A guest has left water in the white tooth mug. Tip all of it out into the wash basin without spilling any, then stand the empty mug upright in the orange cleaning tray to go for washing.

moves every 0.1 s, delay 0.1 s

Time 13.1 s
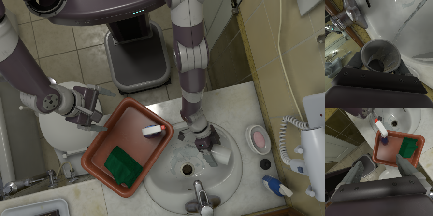C586 R456694263542590493477503403094e420591314 L550753222547550427541561568073e516666300

L499498501500501499500
hold
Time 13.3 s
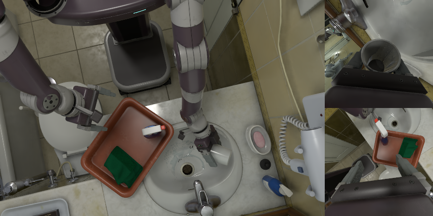C586 R456694263542590493477503403094e420591314 L550753222548550428544558569073e516666300

hold
hold
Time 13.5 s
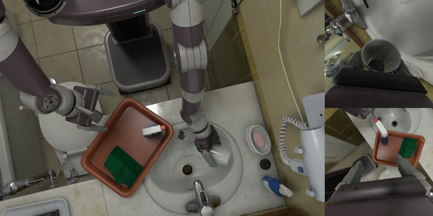C586 R456694263542590493477503403094e420591314 L550753222547550427544558568073e516666300

hold
hold
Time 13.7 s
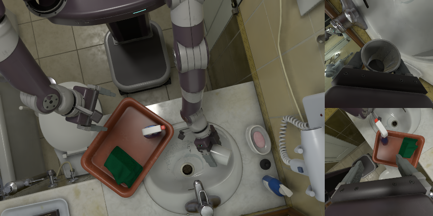C586 R456694263542590493477503403094e420591314 L550753222547550427544558568073e516666300

L500498502
hold
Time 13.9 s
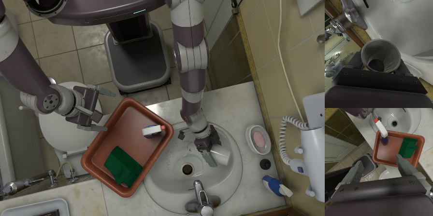C586 R456694263542590493477503403094e420591314 L550753222547550427544558568073e516666300

L500498502
hold
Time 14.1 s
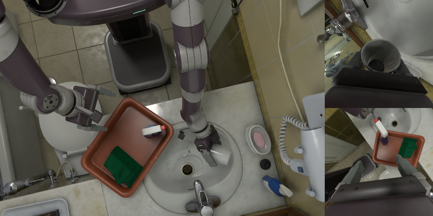C586 R456694263542590493477503403094e420591314 L550753222547550427544558568073e516666300

hold
hold
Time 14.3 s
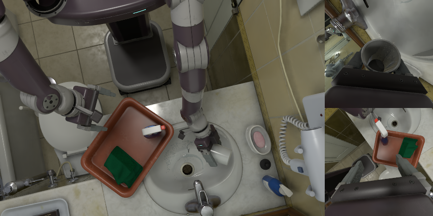C586 R456694263542590493477503403094e420591314 L550753222547550427544558568073e516666300

hold
hold
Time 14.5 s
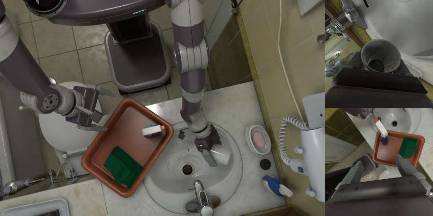C586 R456694263542590493477503403094e420591314 L550753222547550427544558568073e516666300

hold
hold
